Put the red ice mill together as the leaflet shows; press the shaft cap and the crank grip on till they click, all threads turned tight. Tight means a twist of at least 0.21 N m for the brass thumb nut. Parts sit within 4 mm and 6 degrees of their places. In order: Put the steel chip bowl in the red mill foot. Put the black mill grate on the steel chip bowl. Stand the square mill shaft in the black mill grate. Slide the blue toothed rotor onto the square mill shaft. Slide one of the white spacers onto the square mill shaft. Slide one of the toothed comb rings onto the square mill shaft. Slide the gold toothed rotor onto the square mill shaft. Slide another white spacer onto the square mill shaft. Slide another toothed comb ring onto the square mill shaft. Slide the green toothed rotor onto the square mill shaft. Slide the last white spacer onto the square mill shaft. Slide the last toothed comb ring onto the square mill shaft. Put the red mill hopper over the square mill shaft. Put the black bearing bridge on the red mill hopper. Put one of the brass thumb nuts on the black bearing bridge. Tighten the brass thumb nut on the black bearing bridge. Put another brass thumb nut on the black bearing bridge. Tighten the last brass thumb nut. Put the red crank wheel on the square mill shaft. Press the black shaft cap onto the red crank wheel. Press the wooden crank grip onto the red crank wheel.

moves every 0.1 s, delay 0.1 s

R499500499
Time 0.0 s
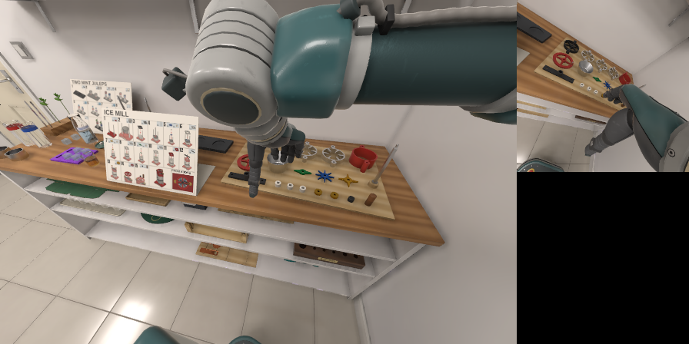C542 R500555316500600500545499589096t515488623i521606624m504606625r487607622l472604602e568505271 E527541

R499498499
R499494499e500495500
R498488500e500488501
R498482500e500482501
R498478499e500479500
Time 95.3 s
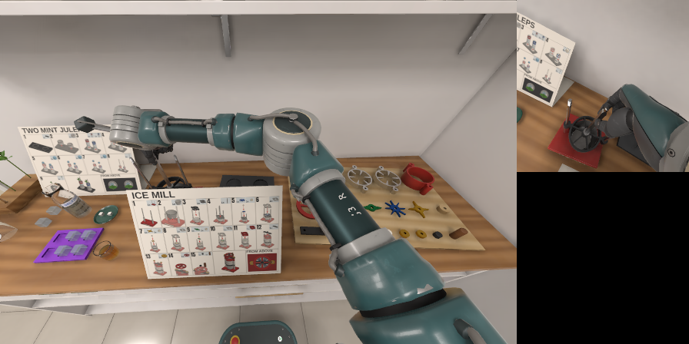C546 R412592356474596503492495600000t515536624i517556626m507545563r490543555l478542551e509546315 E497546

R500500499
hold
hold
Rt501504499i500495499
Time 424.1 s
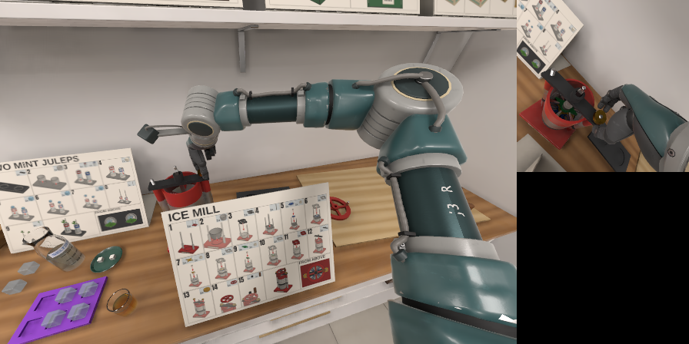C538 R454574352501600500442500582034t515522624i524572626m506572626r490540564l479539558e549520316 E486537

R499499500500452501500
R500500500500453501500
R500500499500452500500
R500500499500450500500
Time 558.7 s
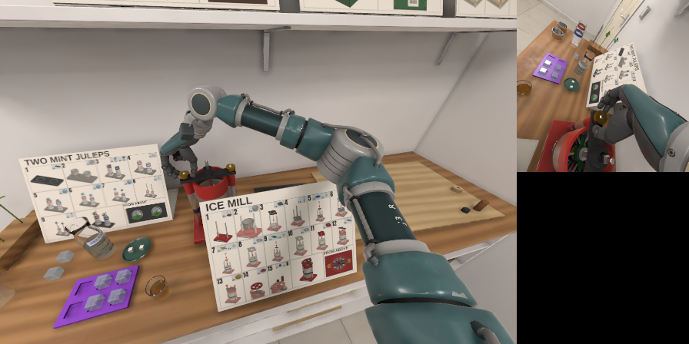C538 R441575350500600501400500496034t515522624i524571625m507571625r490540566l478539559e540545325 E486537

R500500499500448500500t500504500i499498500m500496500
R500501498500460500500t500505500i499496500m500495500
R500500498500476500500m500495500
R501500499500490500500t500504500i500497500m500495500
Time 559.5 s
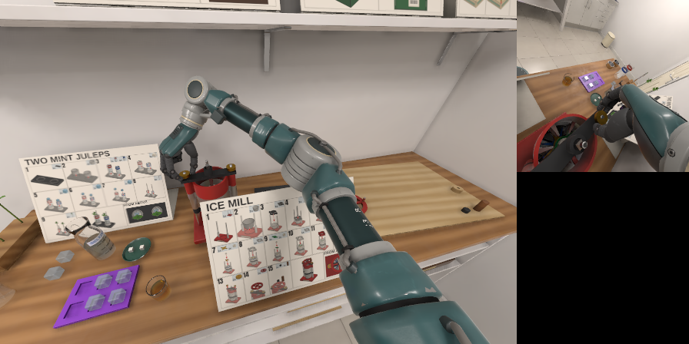C538 R442575350499600501425500434025t515526624i523565626m506568626r490540566l478539559e522550325 E486537

R499500498501503499500t500506499i500497499m500497499
R499499499500509500500t501514497i499494498m500493498r500500498l501501498
R500499499500520500500t502518495i499493497m500491497r500500497e522500502
R500499499500537500500t502514496i499494498m500493498r500500497l501501497
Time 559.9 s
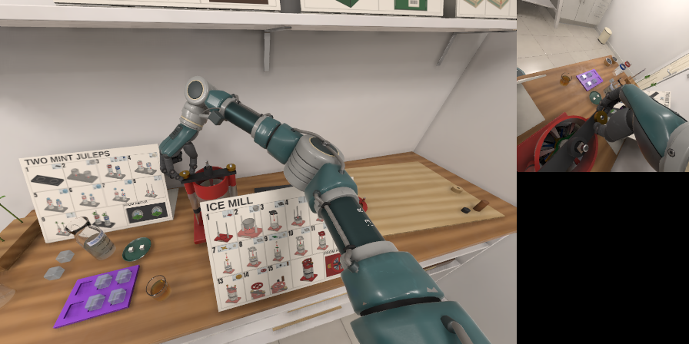C538 R442575350500600501419501441021t515528624i524563625m506566625r490540565l479540558e523550325 E486537

R499499499500550500500t501514496i499492498m499492497r500500497e543491501
R499499499500554500500t501516496i499491498m499490497r500500497l500500498
R499499499501552500500t501518494i498490497m499489496r500500497l500500498
R498499499501551500500t502519494i498489497m500488496r500500497l500500498
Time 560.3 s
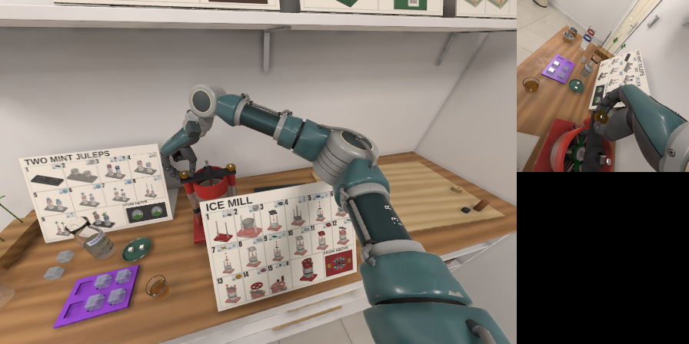C538 R441575350501600501400501503020t515530624i524563625m506566625r490540561l479540555e538546325 E486537

R498499500501551501500r500501497l500501498
R499499500501551501500l500501498
R499500500500552500500e483471494
R499500500500554500500r500501498l500501498
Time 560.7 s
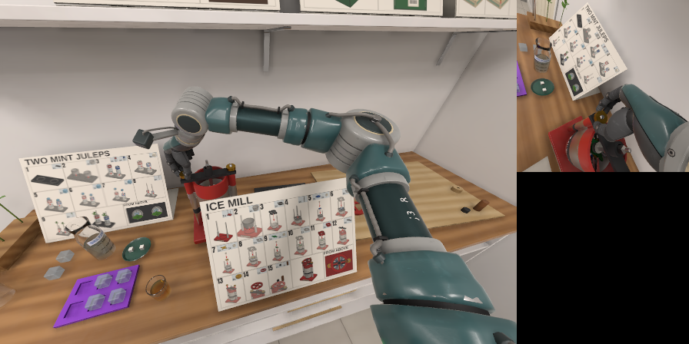C538 R441575350500600501427499568020t516529624i524563625m507566625r490541558l478541553e542536323 E486537

R499500500500556500500t500517495i498491497m499490496
R499500500500558500500t500518494e452483492
R499501500500558500500t500517495r499501499
R500501499500558499500t499514496i499494498m500493498e445493488
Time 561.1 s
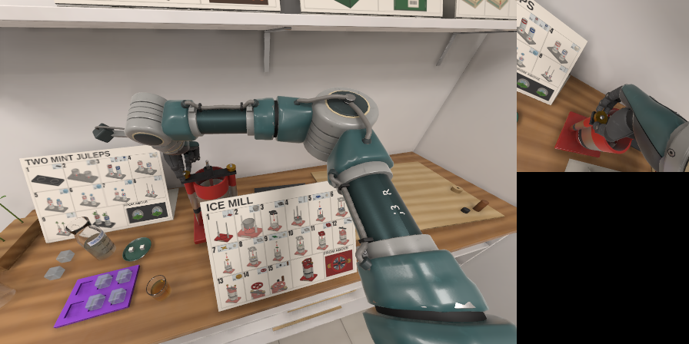C538 R441575350500600501497499600020t516529624i524562625m506565625r490542556l478542551e528527321 E486537

R501501499500558499500t500515496i499493498r500502499
R501501499500551499500t500517495m500492497
R501501498500536500500t500515496
R501501498500521500500t501517494i498492497m500491496
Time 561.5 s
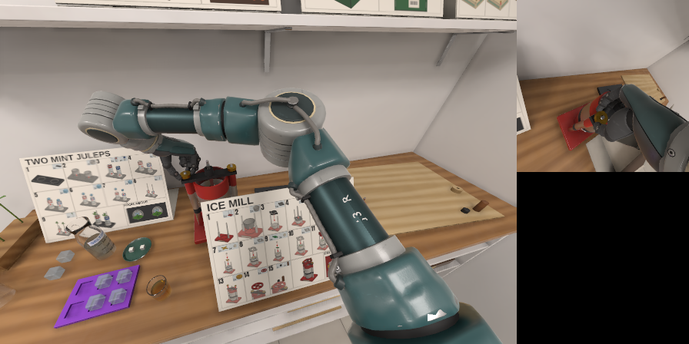C538 R441575351500600502566499575020t515529624i524562625m506566625r490543556l478542551e508527316 E486537

Rt502519494i498491497m499490496
Rt502520493
hold
Rm500490496
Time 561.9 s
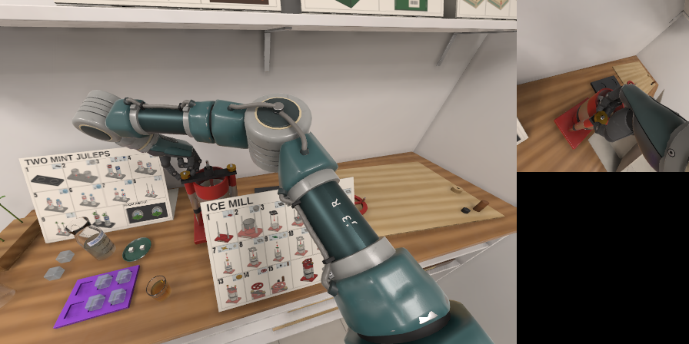C538 R441575351500600502575498566020t515529624i524562625m506565625r490543556l478542551e503528314 E486537

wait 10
Rt500520494
hold
hold
hold
hold
hold
hold
hold
hold
Rt499519494
Rt500509498i499496499m500495499
R500500498499497500500t501500500i500501500m500500501
R500500498499490500500t500499500m500501500
R500501498499482500500t500499500i500501500m500502500e515494503
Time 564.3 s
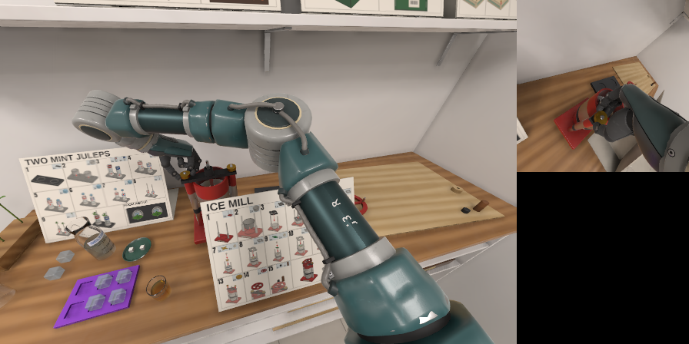C538 R441575351501600502574498567022t516528624i524564625m506566626r490543556l478542551e502528314 E486537

R500500498500466501500t499498500i500502500m500502499
R500499498500451501500t499497500i500503500m500503500
R500499498500443500500t499495500i500507500m500505500r500499502l500500502e552499513
R500499498500442500500r500498506l501498505
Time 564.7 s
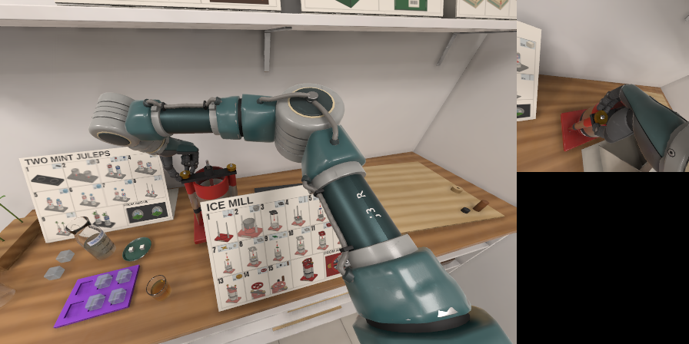C538 R441575350500600501529499596028t515525624i524567626m506569625r490543556l478542551e514525317 E486537

R500499498500442500500t500498500i500503500m500501500r500498504l500499503e552511510
R500499498500442501500r500498506l501498505
R500499498500444501500r500499505
R500499498500446501500r500499505l501499504e531524506
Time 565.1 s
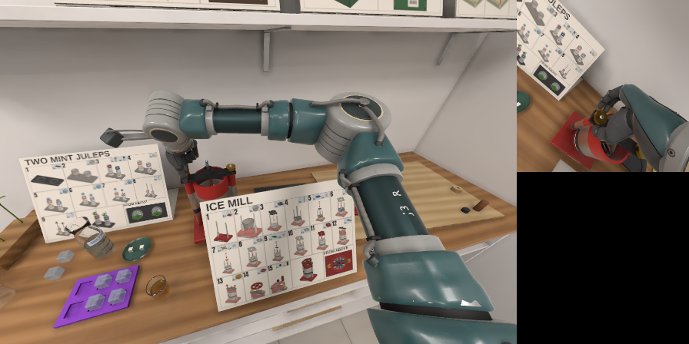C538 R441575350501600501450500587034t515522624i524571626m506571625r490541562l479540556e534529321 E486537

R500499499500448501500r500500502l500500502
R500499499500449501500r500500501
R500500500499449501500
R500499500499449501500e483535507
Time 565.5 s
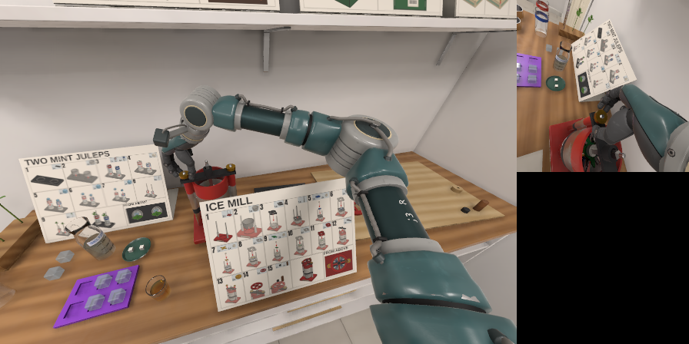C538 R441575350501600501405500531034t515522624i524571626m506571625r490540566l479539559e543539324 E486537

R500500499500449500500
R500501499500446500500
R500500498500448500500t500504500i500496500m500496500e454503499
R499500498500460501500t500505500i500494500m500495500
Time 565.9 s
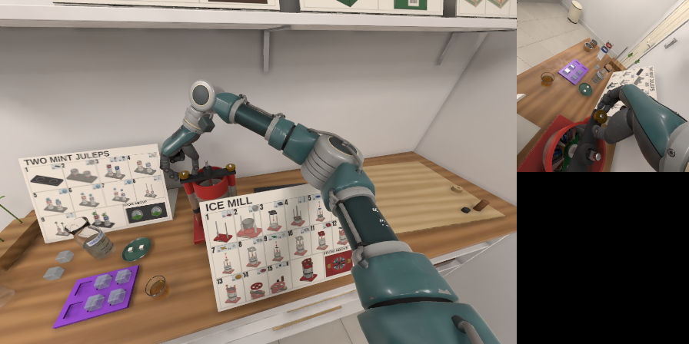C538 R442575350500600501409501459034t515522624i524571626m506571625r490540566l479539559e532550325 E486537

R500499498500476500500t500505500m500495500
R501500498500489500500t500504500i500494500m500495500
Rt500504500i500494500m500499500
R500500499501501499500t500499500i500494500
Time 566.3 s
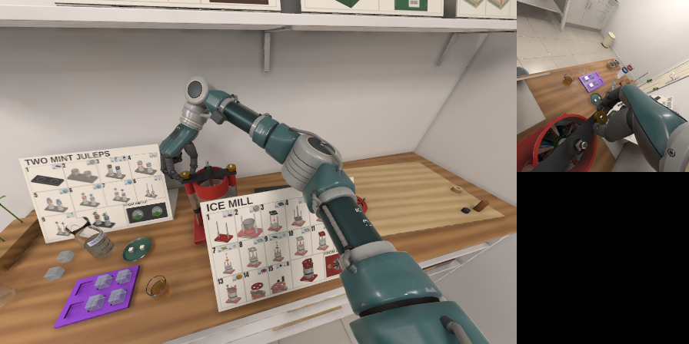C538 R442575350499600501425500433023t515527625i524564626m506566626r490540566l479539559e522550325 E486537

Rt500503499i499498499m500497499
Rt501511497i499495498m500492497r500500499l500500499
R500500499500503500500t501519494i498491496m500489496r500500497l500500497
R500500499500509500500i498490497l501500497
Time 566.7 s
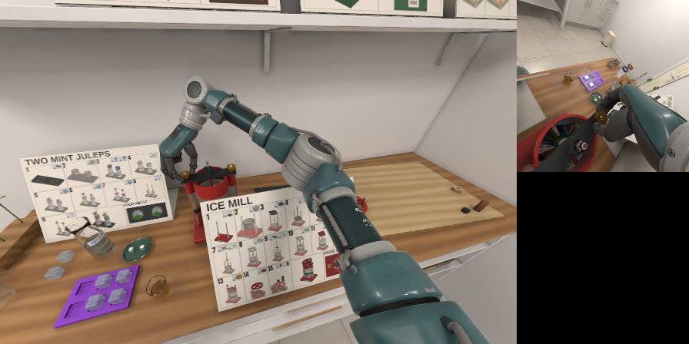C538 R442575350500600501425501434021t515529624i524563626m506566625r490540565l479539559e522549325 E486537

R500499499500520500500t501519494i498490497m499489496r500500497
R499499500500537500500t502519494m499488496r500500497l501501498e537498502
R499499500500550500500l500500498
R499499500501554500500t502520494r500500497l500500498
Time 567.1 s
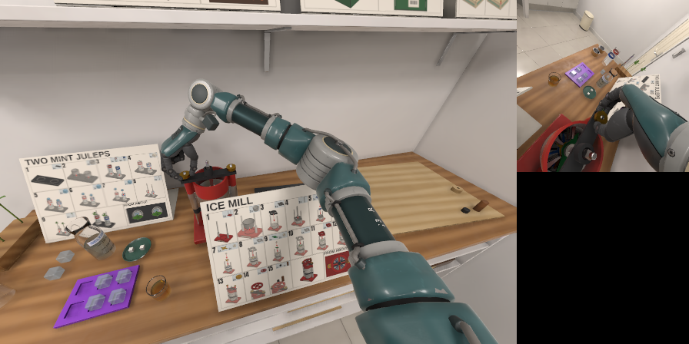C538 R442575350501600501406501466020t515529624i524562625m506566626r491540561l479540555e530550326 E486537

R499499500501553500500t501519494i498489496r500500497l500500498
R499499500501552501500e519472494
R499500500501551501500r499501498l500501498
R499500500500551500500
